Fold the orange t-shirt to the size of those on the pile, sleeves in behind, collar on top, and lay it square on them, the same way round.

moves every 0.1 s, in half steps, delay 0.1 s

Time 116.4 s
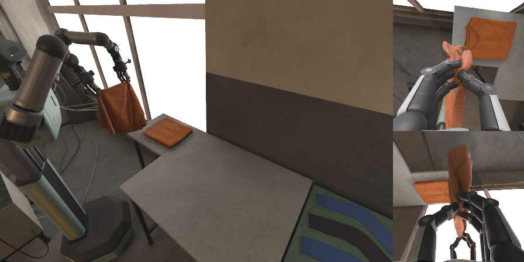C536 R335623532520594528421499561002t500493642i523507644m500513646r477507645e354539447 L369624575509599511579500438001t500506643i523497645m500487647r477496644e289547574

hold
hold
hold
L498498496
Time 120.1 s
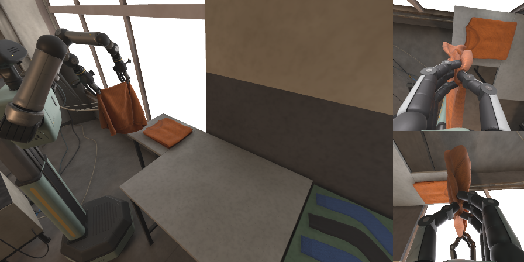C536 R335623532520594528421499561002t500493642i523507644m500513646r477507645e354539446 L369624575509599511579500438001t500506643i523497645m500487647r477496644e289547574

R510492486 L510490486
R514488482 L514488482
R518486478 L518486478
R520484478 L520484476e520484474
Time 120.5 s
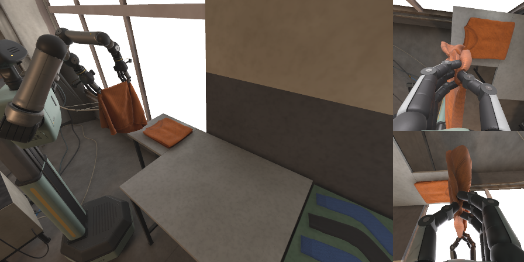C536 R338621529520594528421499561002t500493642i523507644m500513646r477507645e356538443 L372622573509599512579500438001t500506643i523497645m500487647r477496644e292545571

R520484478 L520482478502500498500e518476468
R520484476 L520480478e518480470
R520484476 L518482478
R520484478 L520484478
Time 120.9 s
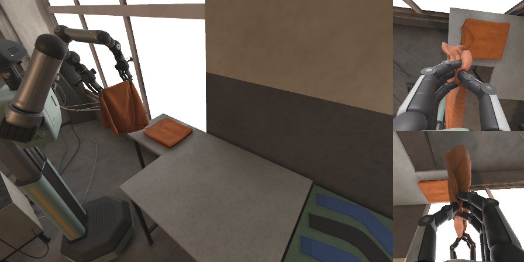C536 R343618525520594528421499561002t500493642i523507644m500513646r477507645e359537437 L377619569510599512579500438001t500506643i523497645m500487647r477496644e295541565

R520484480 L520484478
R520484478 L522484478502498500500
R520484476 L520482476
R520484476 L520482474
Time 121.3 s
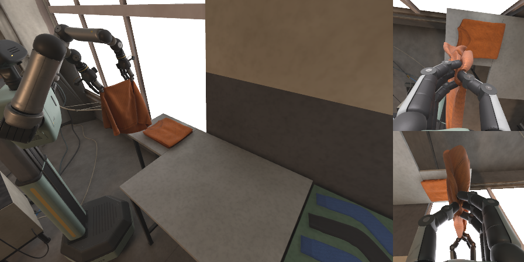C536 R348615521520594528421499561002t500493642i523507644m500513646r477507645e362536432 L382616565510599513579500439001t500506643i523497645m500487647r477496644e300540560

R520484476 L520482476
R520484478 L518484478502500498500
R518486480 L518484480
R514488482 L516486482
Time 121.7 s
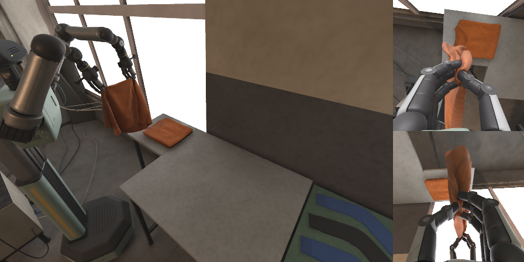C536 R353612517520594528421499561002t500493642i523507644m500513646r477507645e364536427 L386612560510598514579500439001t500506643i523497645m500487647r477496644e304539556

R510490486 L510490486
R508492490 L506492490
hold
hold
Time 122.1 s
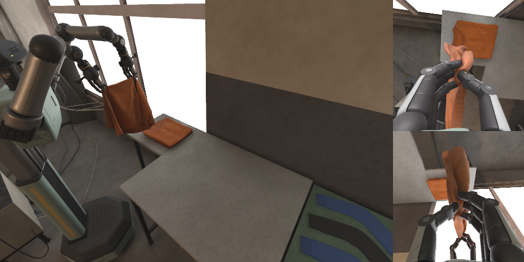C536 R356611515520594528421499561002t500493642i523507644m500513646r477507645e365535424 L389610558510598514579500439001t500506643i523497645m500487647r477496644e306538554

hold
hold
hold
hold
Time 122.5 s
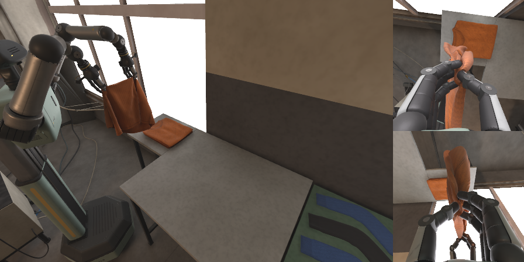C536 R355611515521594527421499561002t500493642i523507644m500513646r477507645e365535425 L389611558510598514579500439001t500506643i523497645m500487647r477496644e306538554

hold
R498498496
B502501500
B508503500
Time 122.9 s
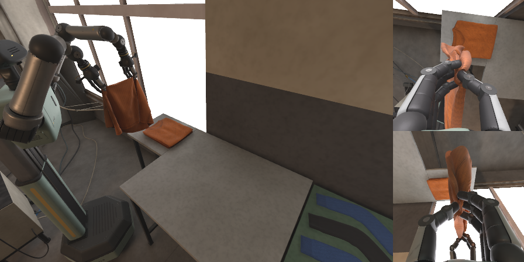C536 R355611515521594527421499561002t500493642i523507644m500513646r477507645e365535425 L389611558510598514579500439001t500506643i523497645m500487647r477496644e306538554

L500498498 B517506500
B527510500
B536514500
B543517500
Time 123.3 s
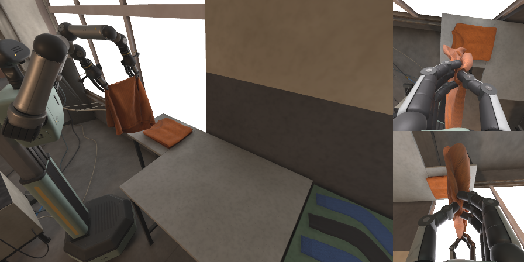C536 R362610520521594528421499561002t500493642i523507644m500513646r477507645e373536433 L395610564511598514579500439001t500506643i523497645m500487647r477496644e315538562

B548518501
B550519501
B550519500
B546518500
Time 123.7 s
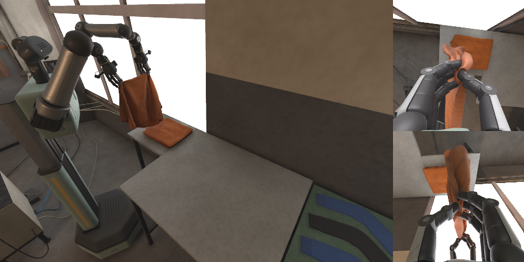C536 R378611537520594527421499561002t500493642i523507644m500513646r477507645e389535449 L412611581510599514579500439001t500506643i523497645m500487647r477496644e331538578

B544516500
B536513500
B528511500
B519508500
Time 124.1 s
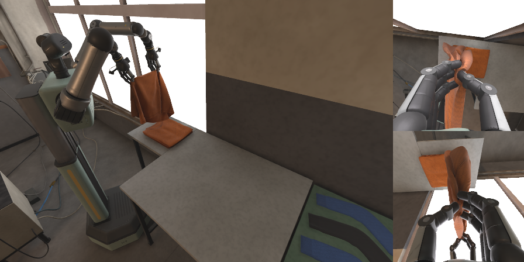C536 R392611551520594527421499561002t500493642i523507644m500513646r477507645e402535461 L426611594510599514579500439001t500506643i523497645m500487647r477496644e343538590

B509503500
hold
hold
hold
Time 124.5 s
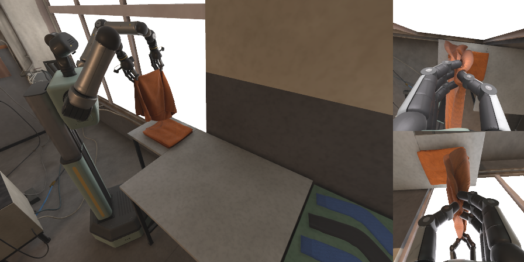C536 R394611553521594527421499561002t500493642i523507644m500513646r477507645e403535462 L427610596510598514579500439001t500506643i523497645m500487647r477496644e344538592

hold
hold
hold
hold
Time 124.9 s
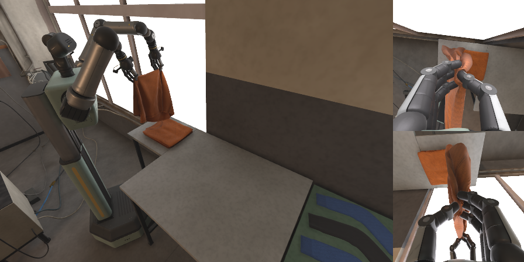C536 R394611553520594527421499561002t500493642i523507644m500513646r477507645e404535463 L428611596510598514579500439001t500506643i523497645m500487647r477496644e345538592

hold
R496498494 L496496494
L498498496
hold
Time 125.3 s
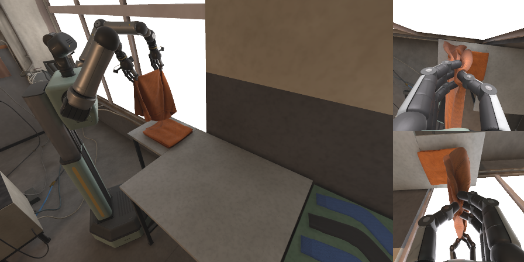C536 R394611553521594528421499561002t500493642i523507644m500513646r477507645e404535463 L428610596510598514579500439001t500506643i523497645m500487647r477496644e345538592

hold
hold
hold
hold
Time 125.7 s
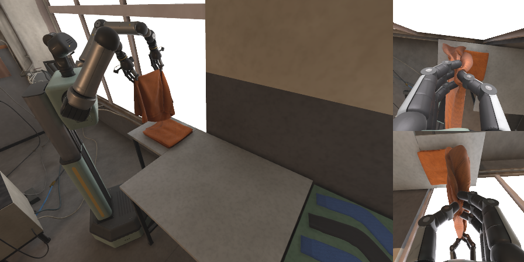C536 R394611553520594527421499561002t500493642i523507644m500513646r477507645e404536463 L428611596510598514579500439001t500506643i523497645m500487647r477496644e345538592

hold
hold
hold
hold
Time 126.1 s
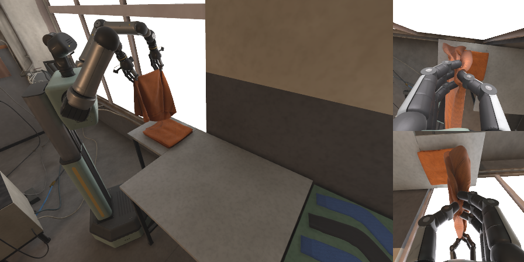C536 R394611553521594528421499561002t500493642i523507644m500513646r477507645e404535463 L428611596510598514579500439001t500506643i523497645m500487647r477496644e345538592

hold
hold
hold
hold
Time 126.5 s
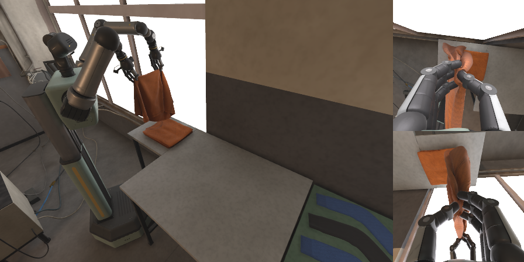C536 R394611553521594528421499561002t500493642i523507644m500513646r477507645e404535463 L428611596510598514579500439001t500506643i523497645m500487647r477496644e345538592

hold
hold
hold
hold
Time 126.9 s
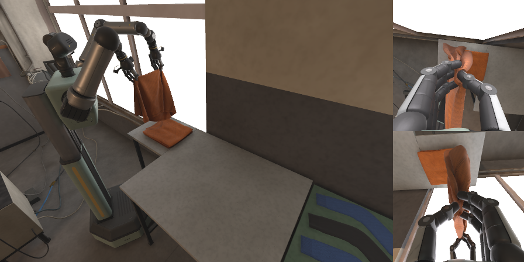C536 R394611553521594528421499561002t500493642i523507644m500513646r477507645e404535463 L428611596510598514579500439001t500506643i523497645m500487647r477496644e345538592

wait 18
R496504498 L496504498
R494512498 L494512498
R492522500 L492522500
R488530502498500502500 L490528502
R486534504 L486534504
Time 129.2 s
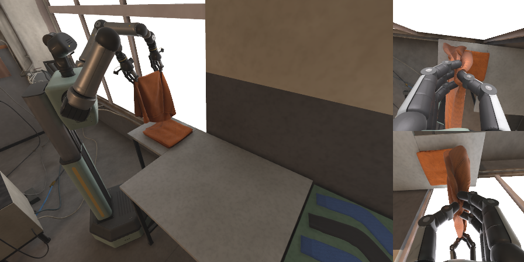C536 R393615553520594527421499561002t500493642i523507644m500513646r477507645e405537465 L427615597510598514579500439001t500506643i523497645m500487647r477496644e344540595

R484536506 L482536506
R482536508 L480534508
R480536508498500500500 L480534508
R480534510 L480532510
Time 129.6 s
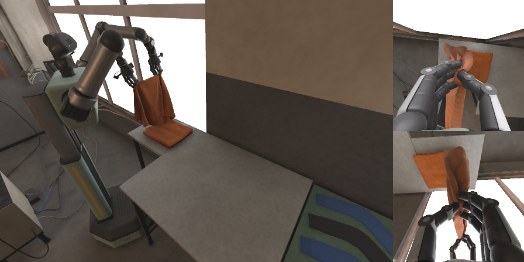C536 R390623555520594526421499561002t500493642i523507644m500513646r477507645e406540471 L423623599510598514579500439001t500506643i523497645m500487647r477496644e342543601

R478532512 L478532512
R478530514500500502500 L478530514
R476530514 L476530516
R474530516e488510534 L474528516
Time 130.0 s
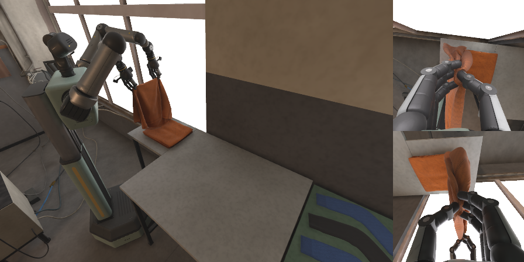C536 R385630559519595525421499561002t500493642i523507644m500513646r477507645e405543478 L419630602510598514579500439001t500506643i523497645m500487647r477496644e338546606

R470528518498500500500 L470528518
R470526520 L468526520
R470524520500500502500 L468524520
R472522518 L472520518
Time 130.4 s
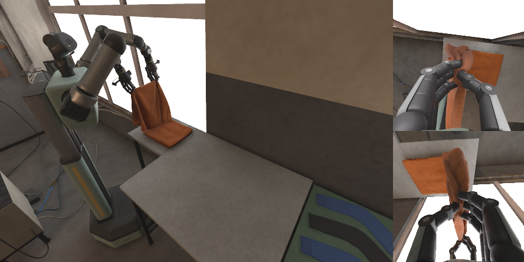C536 R379637564519595524421500561002t500493642i523507644m500513646r477507645e401546486 L412637607510598514579500439001t500506643i523497645m500487647r477496644e333550612

R474518516 L476516516
R480512510500500500500 L480512512e484504510
R484506506 L484506508
R490502502 L490500502
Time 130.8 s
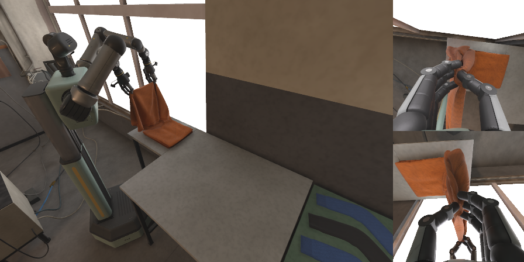C536 R374641567518595524421499562002t500493642i523507644m500513646r477507645e398547491 L408641611510598514579500439001t500506643i523497645m500487647r477496644e329551615

hold
hold
hold
hold
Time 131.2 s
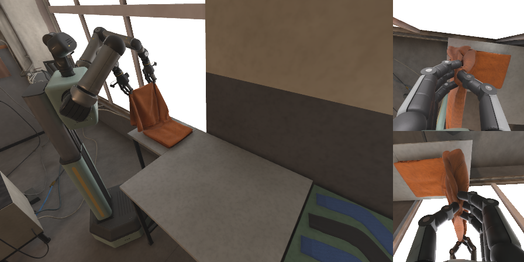C536 R373641568518595524421499561002t500493642i523507644m500513646r477507645e398548491 L407641611510598514579500439001t500506643i523497645m500487647r477496644e329551615

hold
hold
hold
hold
hold
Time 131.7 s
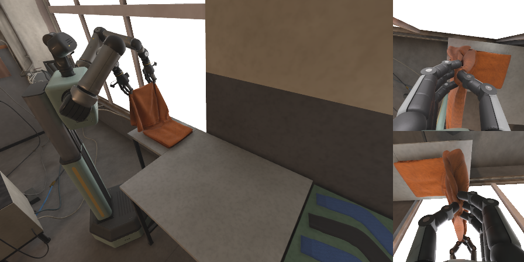C536 R373641568518595524421499561002t500493642i523507644m500513646r477507645e398548491 L407641611510598514579500439001t500506643i523497645m500487647r477496644e329551615

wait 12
R500498496 L500498496
R502500494 L502500494
R506504490 L506504490
R510508488 L510508488
R514510486498500502500 L514510486
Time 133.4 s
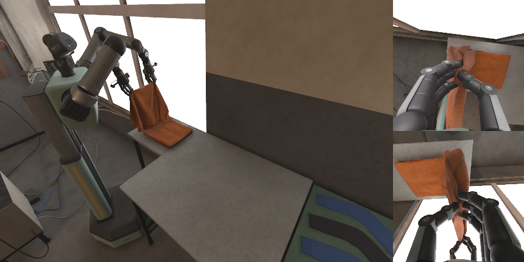C536 R374642567518595524421499561002t500493642i523507644m500513646r477507645e400548490 L408642610510599514579501439001t500506643i523497645m500487647r477496644e331551614

R516514482 L518512482
R520516480 L520514480
R524518478 L522518478
R524522476 L524522476
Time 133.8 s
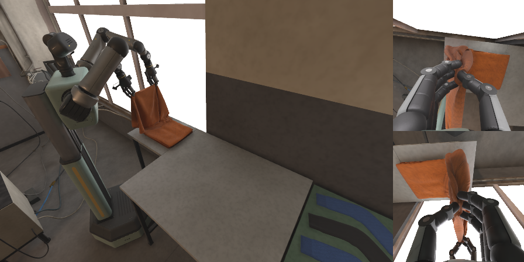C536 R379645564517596523421499561002t500493642i523507644m500513646r477507645e404550488 L412645607510598514579501439001t500506643i523497645m500487647r477496644e336553613

R526526474 L528524474e538520494
R530528474498500500500e524512482 L530528474m500510497e542530498
R530530474498500502500e524512482 L530530472e542528496
R530532472 L530532472e544522490
